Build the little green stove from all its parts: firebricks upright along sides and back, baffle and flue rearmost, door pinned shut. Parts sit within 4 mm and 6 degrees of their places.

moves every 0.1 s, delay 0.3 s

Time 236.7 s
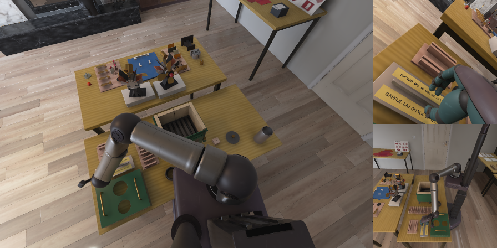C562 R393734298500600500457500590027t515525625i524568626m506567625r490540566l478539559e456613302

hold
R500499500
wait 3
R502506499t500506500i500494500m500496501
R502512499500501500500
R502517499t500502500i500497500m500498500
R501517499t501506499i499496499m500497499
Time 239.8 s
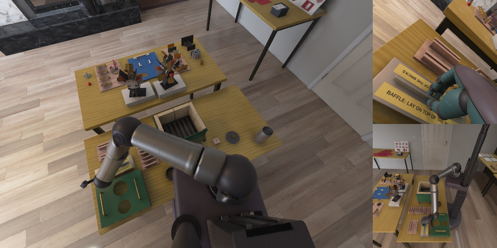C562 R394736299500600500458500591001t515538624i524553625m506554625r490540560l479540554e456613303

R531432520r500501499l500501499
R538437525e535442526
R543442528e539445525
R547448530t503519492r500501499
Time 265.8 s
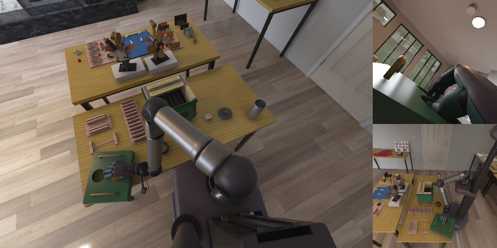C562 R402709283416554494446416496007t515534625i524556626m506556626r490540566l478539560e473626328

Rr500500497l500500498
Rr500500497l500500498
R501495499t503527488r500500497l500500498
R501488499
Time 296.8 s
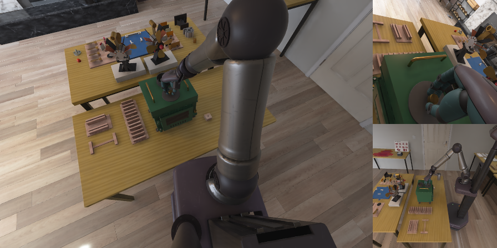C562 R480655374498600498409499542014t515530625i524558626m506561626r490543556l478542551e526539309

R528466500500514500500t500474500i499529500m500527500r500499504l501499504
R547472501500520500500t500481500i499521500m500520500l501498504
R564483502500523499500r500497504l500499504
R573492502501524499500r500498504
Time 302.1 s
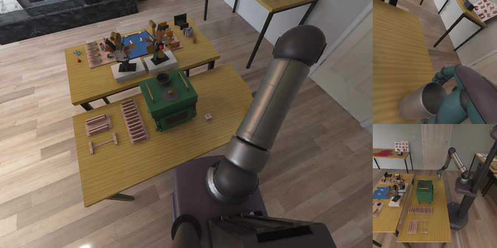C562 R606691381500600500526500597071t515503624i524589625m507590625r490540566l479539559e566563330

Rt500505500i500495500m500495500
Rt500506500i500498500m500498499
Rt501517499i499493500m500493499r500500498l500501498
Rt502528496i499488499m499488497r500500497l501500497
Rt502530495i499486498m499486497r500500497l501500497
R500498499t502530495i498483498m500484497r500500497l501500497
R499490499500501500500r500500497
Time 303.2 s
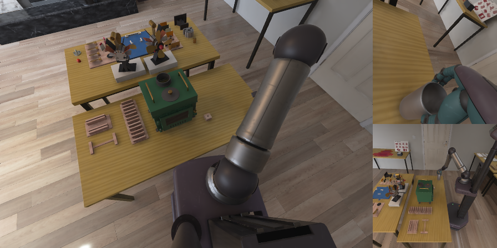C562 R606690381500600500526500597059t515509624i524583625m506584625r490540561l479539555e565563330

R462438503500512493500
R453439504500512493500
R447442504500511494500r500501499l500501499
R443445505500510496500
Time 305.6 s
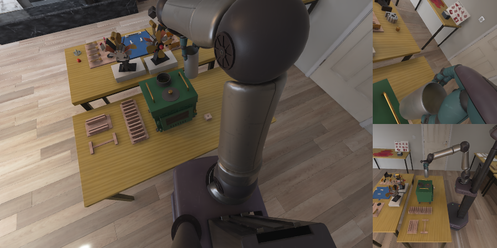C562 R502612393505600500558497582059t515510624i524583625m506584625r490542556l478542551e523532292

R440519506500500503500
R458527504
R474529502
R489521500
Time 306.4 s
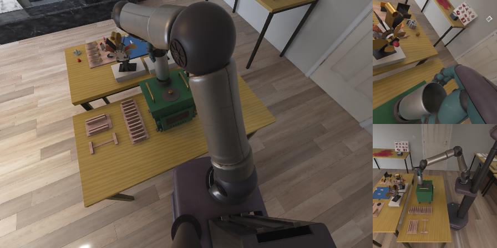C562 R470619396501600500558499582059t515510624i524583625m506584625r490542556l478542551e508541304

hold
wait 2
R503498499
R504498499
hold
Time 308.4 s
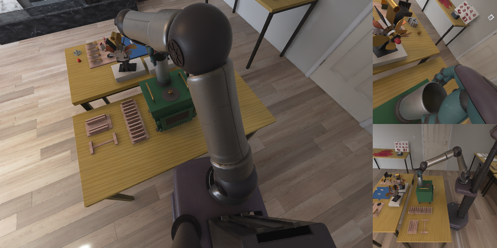C562 R470624397500600500558500582058t514510624i524583625m507584625r490543556l478542551e507542306

R502517499
R502514499
Rt506546486
hold
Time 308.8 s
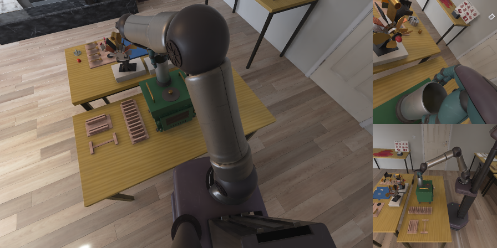C562 R470628397500600500558500582058t514510624i524583625m507584625r490543556l478542551e506542307

hold
R501505498t503525497i499488499m500488498
R501501498t500500501i500500501m500499500
R501500499t500498500i500502500m500502500
R501499499t500496500i500504500m500504500
R501495498t500490499i500510499m500510500r500499502l500499501
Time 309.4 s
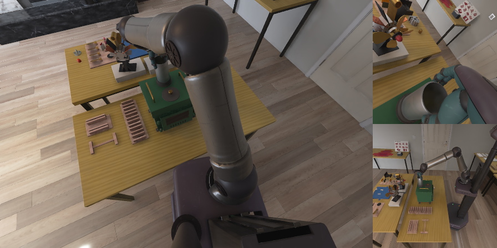C562 R470629397500600500558500582059t514510624i524583625m507584625r490543556l478542551e505543307

R502490498t501490499i499511499m500512500r500497503l501497503
R502482498t501495500i499504500m500505500r500498506l500499504
R502476499t501501500m500499500r500499504l501499506
R501474499r500500503l501499505
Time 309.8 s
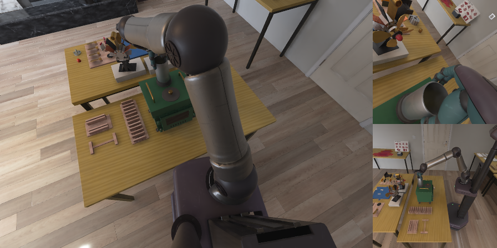C562 R470629396500600500558500582070t514504624i524589625m507589625r490542556l478542551e505543306

R501476499r500500502l501499504
R501483499r500500502
Rt500501501r500500502
Rr500500502l500500501
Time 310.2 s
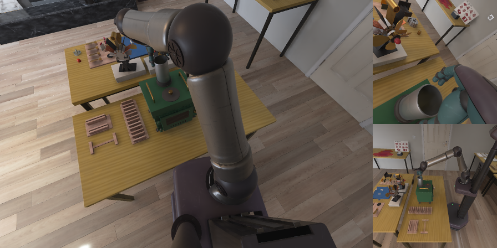C562 R470623396500600500558500582078t515500624i523593625m507593625r490540562l479539557e507541305

Rr500500502
hold
hold
R502489494
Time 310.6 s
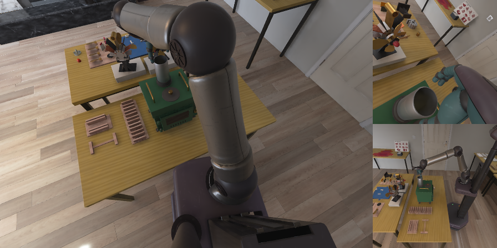C562 R470619396500600500558500582076t515501625i523593625m507593625r490540566l478539560e507541304

R503479488
R504469477
R506465467
R507468457
R508474451
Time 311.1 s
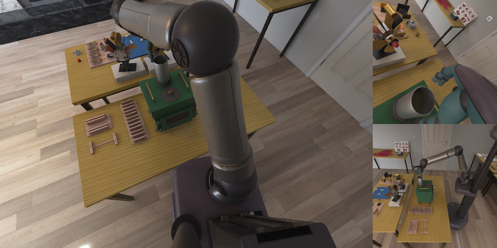C562 R471615394500600500558500582076t515501625i523593625m507593625r490540566l478539560e508540303

R508482454
R507487461
R505492475
hold
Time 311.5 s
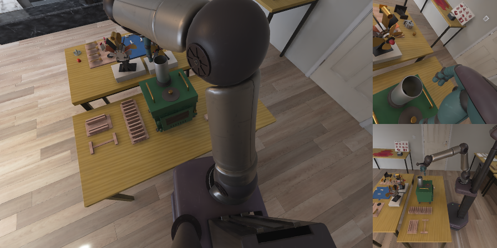C562 R473605380500600500558500582076t515501625i523593625m507593625r490540566l478539560e515533290

hold
hold
hold
hold
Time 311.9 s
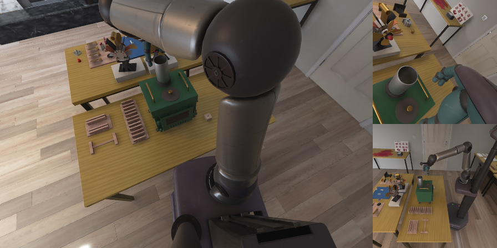C562 R473603375500600500558500582076t515501625i523593625m507593625r490540566l478539560e518531287

hold
hold
hold
hold
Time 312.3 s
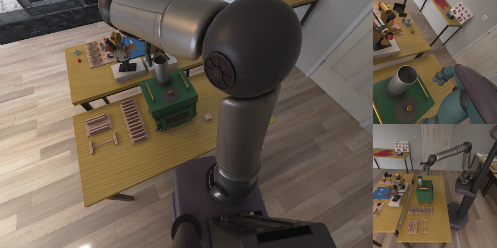C562 R473603374500600500558500582076t515501625i523593625m507593625r490540566l478539560e518531286

hold
hold
hold
hold
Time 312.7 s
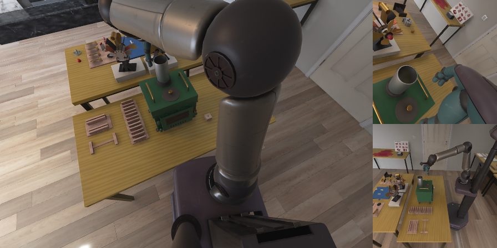C562 R474603374500600500558500582076t515501625i523593625m507593625r490540566l478539560e518531286

done
